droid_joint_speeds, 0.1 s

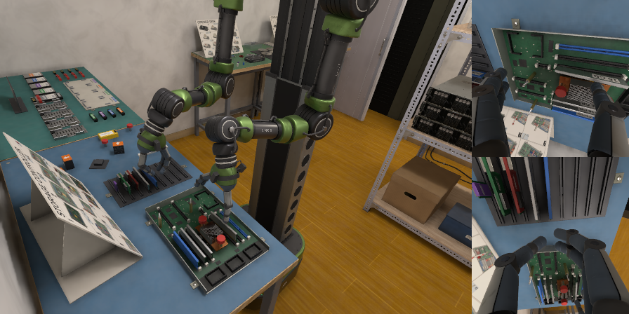R joints -20 2 102 -15 -69 -153, 515 -91 100, -3 2 -100, -99 10 3, 12, tips 0 -15 145, 12 14 147, -12 14 146. L joints -15 -3 107 -26 -99 -84, 461 133 90, 11 -27 -96, 14 96 -25, 126, tips 0 75 145, 12 -74 146, -12 -74 146. Torso joints 752. Base. Camera 908 609 702, -62 -55 -57, -70 71 7

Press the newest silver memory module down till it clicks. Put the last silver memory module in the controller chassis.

[0.57, -0.02, -0.09, 0.35, 0.21, -0.57, 0.91, 0.000, 0.000, 0.000, 0.000, 0.000, 0.000, 0.000, 0.000, 0.000, -0.01, -0.01, 0.00, 0.00, 0.00, 0.01, 0.00, 0.000, 0.000, 0.000, 0.000, 0.000, 0.000, 0.000, 0.000, 0.000, 0.000, 0.000, 0.000, 0.00]
